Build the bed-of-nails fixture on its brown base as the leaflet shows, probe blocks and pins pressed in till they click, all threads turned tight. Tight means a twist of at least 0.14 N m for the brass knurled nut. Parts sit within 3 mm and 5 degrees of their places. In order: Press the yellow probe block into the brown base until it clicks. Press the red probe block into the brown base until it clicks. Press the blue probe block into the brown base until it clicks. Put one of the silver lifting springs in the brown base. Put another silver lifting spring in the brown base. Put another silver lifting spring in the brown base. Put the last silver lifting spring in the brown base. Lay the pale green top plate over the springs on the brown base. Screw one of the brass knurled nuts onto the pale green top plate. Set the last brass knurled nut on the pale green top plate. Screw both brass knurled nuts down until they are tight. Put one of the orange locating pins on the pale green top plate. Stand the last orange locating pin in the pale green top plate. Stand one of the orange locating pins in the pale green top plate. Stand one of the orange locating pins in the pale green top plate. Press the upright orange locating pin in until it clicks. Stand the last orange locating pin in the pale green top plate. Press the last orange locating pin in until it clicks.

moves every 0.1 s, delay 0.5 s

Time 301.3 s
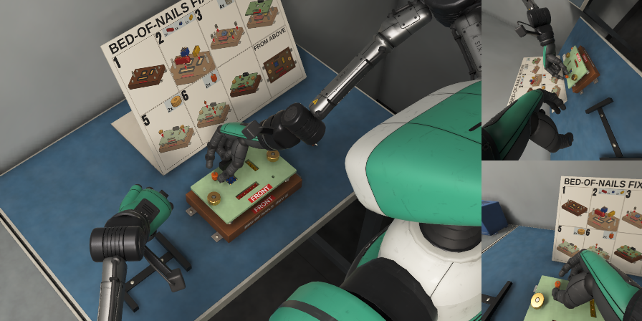C552 R484765455457585469439498579014t515526625i515567626m506544574r490540566l479539559e583676478 L454751414467590529445507417046t515483624i524422626m506422626r490460566l478461560e459715298

R499499499506489497500e498497498
R499499499506490498500
R500500500506490498500e500500500
R499499500506489498500e499498499
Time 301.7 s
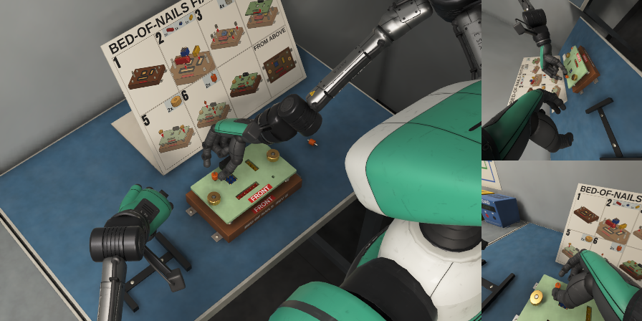C552 R484764455465589470427494568014t515526625i515567626m506544574r490540566l479539559e583673478 L454751414467590529445507417046t515483624i524422626m506422626r490460566l478461560e459715298

R499499499506489497500e497497498
R499499499506489497500
R499499499506489498500e498496498
R499499499506489498500e499501500
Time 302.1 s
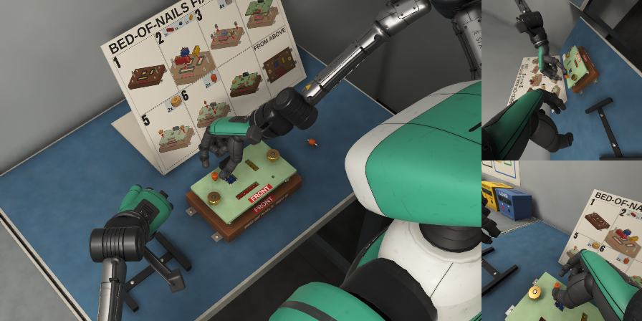C552 R484764455473593473417492555014t515526625i515567626m506544574r490540566l479539559e582672477 L454751414467590529445507417046t515483624i524422626m506422626r490460566l478461560e459715298

R500500499506490498500e500503501
R499499499506490498500e500502501
R500500499506489497500e500502501
R499499499506489497500e499503501
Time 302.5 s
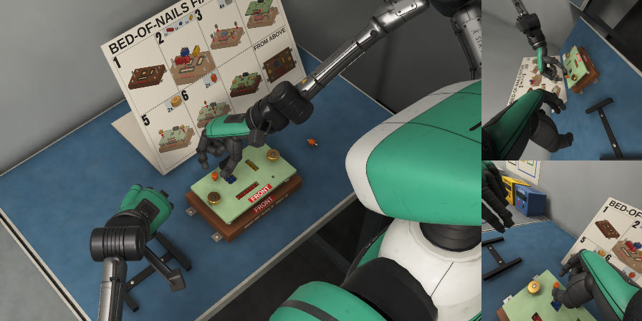C552 R484763455481596478409491540014t515526625i515567626m506544574r490540566l479539559e581670476 L454751414467590529445507417046t515483624i524422626m506422626r490460566l478461560e459715298

R499500498506489498500e499503501
R500499499506489498500e498502500
R500499500507489497500e498502500
R500499499507489497500e499503501
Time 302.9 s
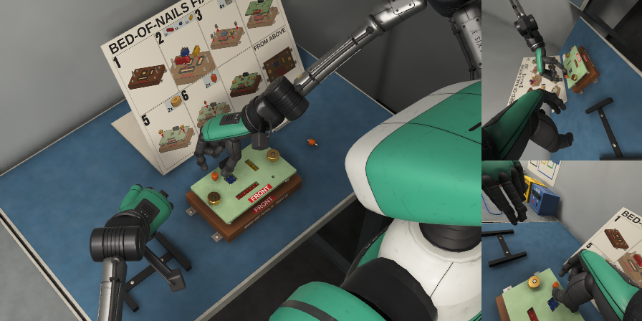C552 R483764455487598484403491524014t515526625i515567626m506544574r490540566l479539559e581671476 L454751414467590529445507417046t515483624i524422626m506422626r490460566l478461560e459715298

R500500498506490498500e498504501
R499500499504492499500e499503501
R500500500503494499500
R500500500502496499500
